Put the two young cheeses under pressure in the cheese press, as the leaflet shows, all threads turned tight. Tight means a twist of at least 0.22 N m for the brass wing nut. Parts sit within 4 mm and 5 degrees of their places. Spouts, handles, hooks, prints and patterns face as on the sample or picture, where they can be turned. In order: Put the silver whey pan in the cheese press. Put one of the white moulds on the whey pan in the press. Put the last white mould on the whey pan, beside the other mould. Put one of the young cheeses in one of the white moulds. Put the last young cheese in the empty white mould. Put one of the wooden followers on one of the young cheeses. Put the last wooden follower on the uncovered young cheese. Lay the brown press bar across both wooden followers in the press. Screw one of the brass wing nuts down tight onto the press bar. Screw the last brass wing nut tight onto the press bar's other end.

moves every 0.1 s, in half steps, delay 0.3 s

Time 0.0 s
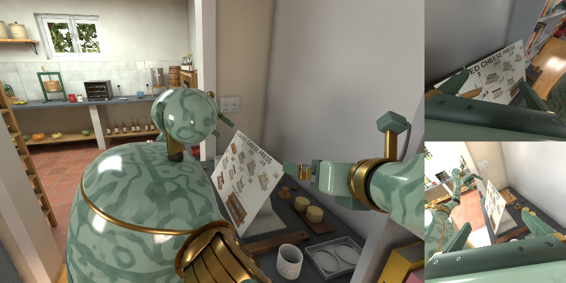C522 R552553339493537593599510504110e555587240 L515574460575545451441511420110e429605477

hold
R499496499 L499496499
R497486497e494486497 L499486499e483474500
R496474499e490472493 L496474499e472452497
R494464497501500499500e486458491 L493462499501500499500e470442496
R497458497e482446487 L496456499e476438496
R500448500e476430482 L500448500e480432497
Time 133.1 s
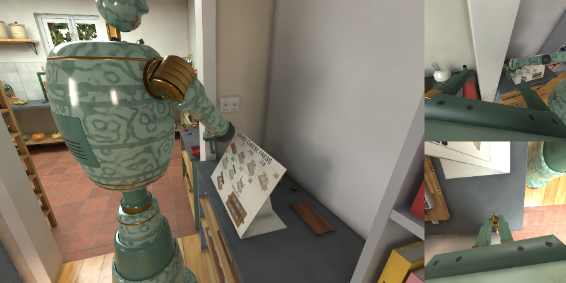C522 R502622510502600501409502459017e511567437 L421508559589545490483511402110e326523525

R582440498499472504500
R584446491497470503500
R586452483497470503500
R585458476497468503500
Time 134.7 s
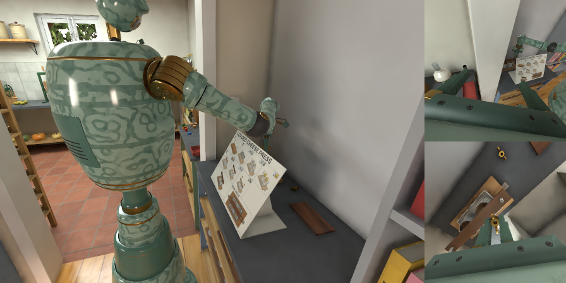C522 R568607479500600500471500404017e538553414 L421508559589545490483511402110e326523525

hold
R498498500
hold
hold
hold
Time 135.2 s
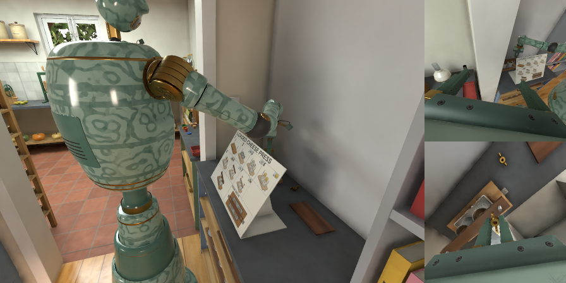C522 R570608477500600500475500403017e538553411 L421508559589545490483511402110e326523525

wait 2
R507500489
R513500480502500500500
R514502476
R511506480502500500500
R505510489
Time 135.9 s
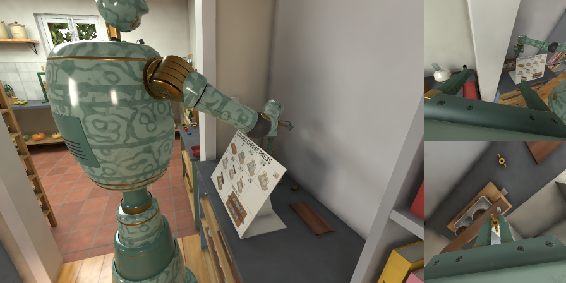C522 R571608475500600500475500403017e538553411 L421508559589545490483511402110e326523525

R501510496
R500512500
R500512500
R498508500
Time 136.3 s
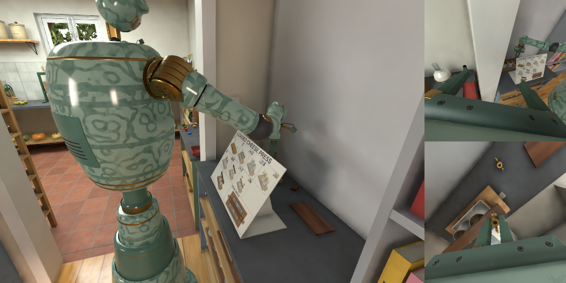C522 R573610472500600501475501403017e539553407 L421508559589545490483511402110e326523525

hold
hold
hold
R500506498
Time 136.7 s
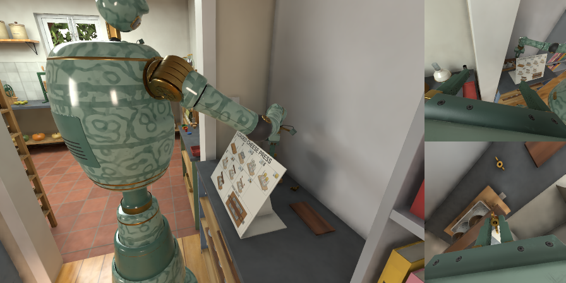C522 R573612472500600501475501403017e538554407 L421508559589545490483511402110e326523525

R500512498
R500514500
R500512500500508500500
R500506500500544500500
R500502500500584500500
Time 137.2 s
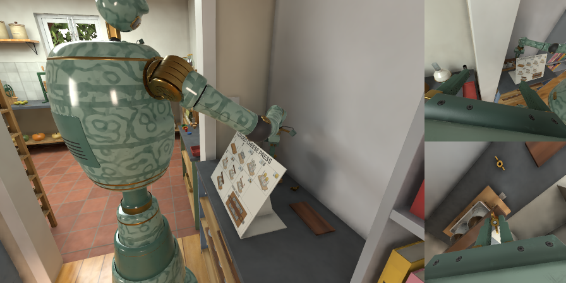C522 R573614472500600501475501403017e538555408 L421508559589545490483511402110e326523525

R500502500500600500500
R500502500500604500500
R500500500498604498500
R500500498498604498500
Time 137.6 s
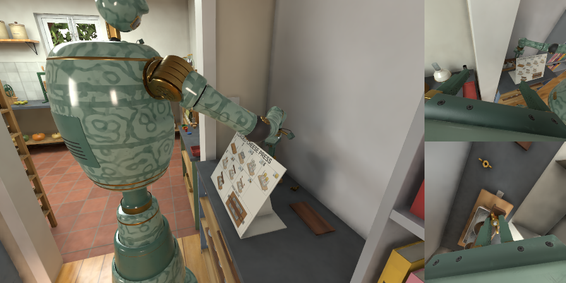C522 R573615472499600501436501423017e538555408 L421508559589545490483511402110e326523525

R500500498500604500500
R500500498500598500500e493508505
R500500500500560500500
R500500500500520500500
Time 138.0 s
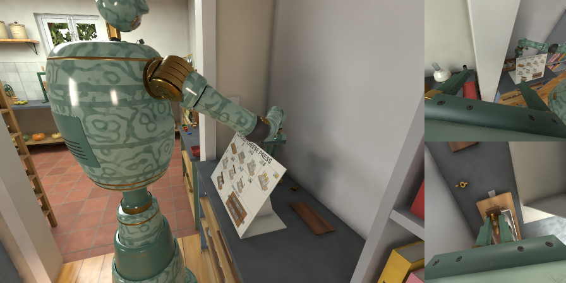C522 R573615472500600501400500492017e537555409 L421508559589545490483511402110e326523525

hold
hold
R507500495500500500531
R517498496500498500500
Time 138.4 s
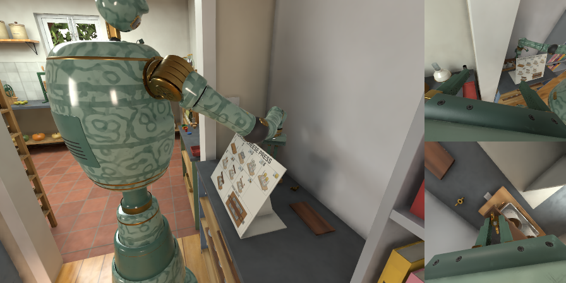C522 R573615472499600501404499529017e536556409 L421508559589545490483511402110e326523525

R529498515500486500500
R533498534500474500500
R535498526500470498500
R540496503500470498500
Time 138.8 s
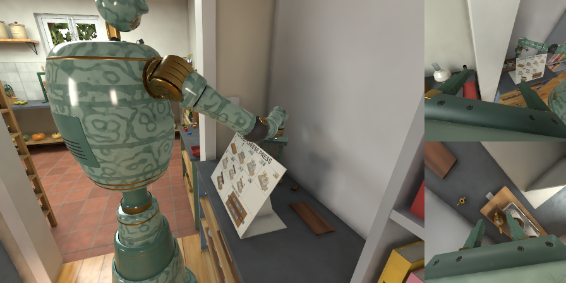C522 R576615472499600501404499527048e537556410 L421508559589545490483511402110e326523525

R532498478502470500500
R521500462500470500500
R502502457500468498500
R480502461500468498500
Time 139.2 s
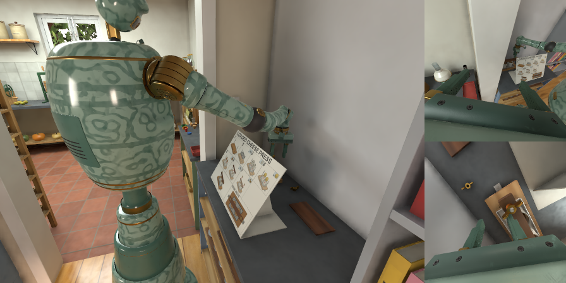C522 R583615476499600501400499505048e536551421 L420508559589545490483511402110e326523525

R463500481500468500500
R457500507500470502500
R460500530500470502500
R468500548500468500500
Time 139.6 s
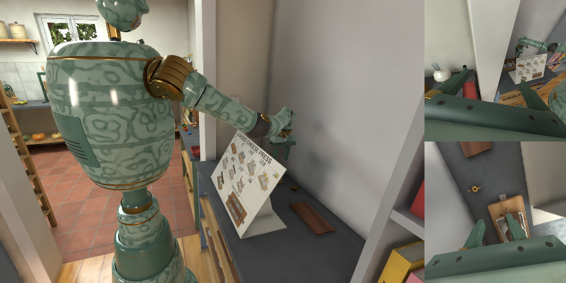C522 R582615468500600501402500481047e538553411 L421508559589545490483511402110e326523525

R485498556500468500500
R506498555502470500500
R525498534502472500500
R538498513500470500500
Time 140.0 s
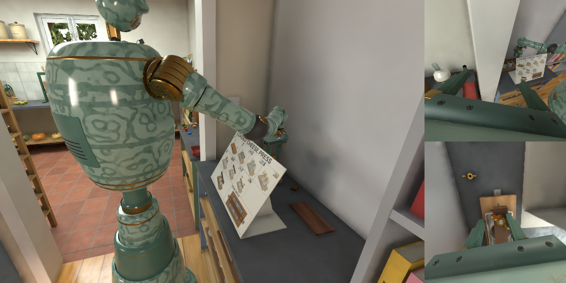C522 R575616475500600501409500458048e537555412 L421508558589545490483511402110e326523525

R538498488500470500500
R530498468500470500500
R512500458500470500500
R493502459500470498500
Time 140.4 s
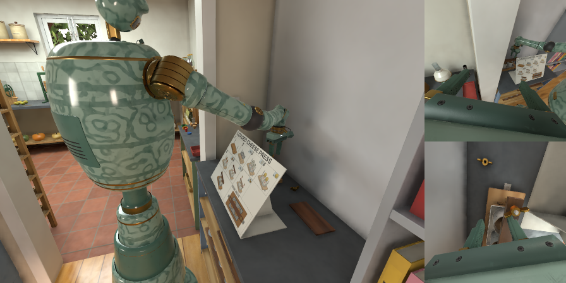C522 R580615481499600501422500438048e535550425 L421508559589545490483511402110e326523525

R469502474500470498500
R451502491500468500500
R445500514500468502500
R450500532500470502500
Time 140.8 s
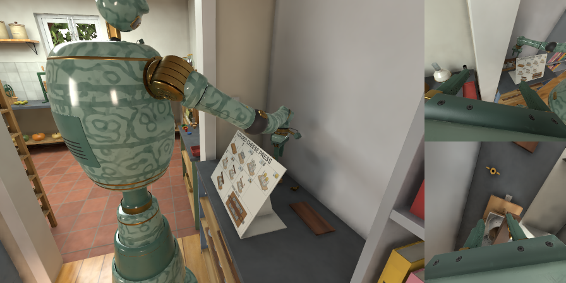C522 R581615474500600501438501422047e537552417 L421508559589545490483511402110e326523525

R467500544500470502500
R490498545500470500500
R517498535500470500500
R534498520500470500500
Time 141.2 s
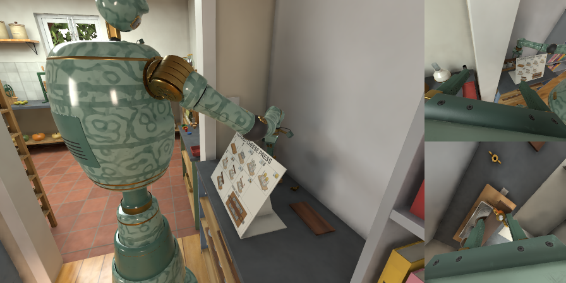C522 R571616477500600501458501409048e536556413 L421508558589545490483511402110e326523525

R542498497500470500500
R539498480502470500500
R520500466502470500500
R497502460500470498500
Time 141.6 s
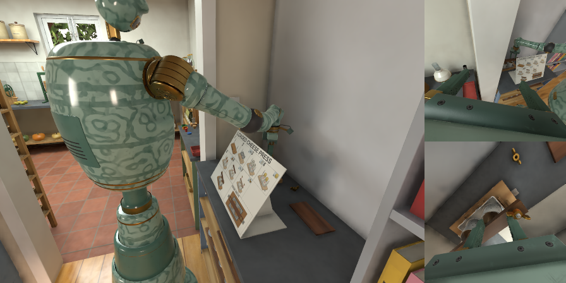C522 R575616484499600501481500402048e534552423 L421508559589545490483511402110e326523525

R472502461498468498500
R451502470498468500500
R443502489500470502500
R443500507500470502500
